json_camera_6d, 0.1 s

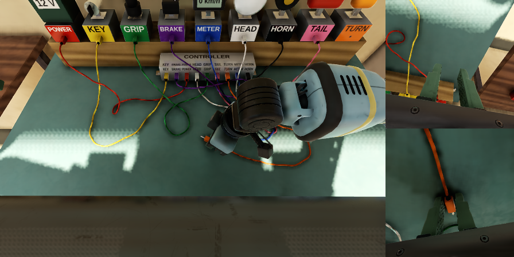R 55 33 494, -27 35 90, -47 77 -44, 19. L -401 -87 349, 1 20 98, -100 -1 1, 27. Base. Head 0 60. Camera 460, 0 -50 -87
{"right": {"position": [0.055, 0.033, 0.494], "rotation": [0.842, 0.538, 0.049, -0.465, 0.768, -0.440], "gripper": 0.019}, "left": {"position": [-0.401, -0.087, 0.349], "rotation": [-0.012, 0.979, -0.201, -1.000, -0.009, 0.014], "gripper": 0.027}, "base": [0.000, 0.000, 0.000], "head": [0.002, 1.051]}

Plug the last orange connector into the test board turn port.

{"right": {"position": [0.054, 0.034, 0.496], "rotation": [0.842, 0.538, 0.047, -0.466, 0.767, -0.441], "gripper": 0.000}, "left": {"position": [-0.401, -0.088, 0.350], "rotation": [-0.012, 0.979, -0.202, -1.000, -0.009, 0.014], "gripper": 0.027}, "base": [0.000, 0.000, 0.000], "head": [0.003, 1.051]}
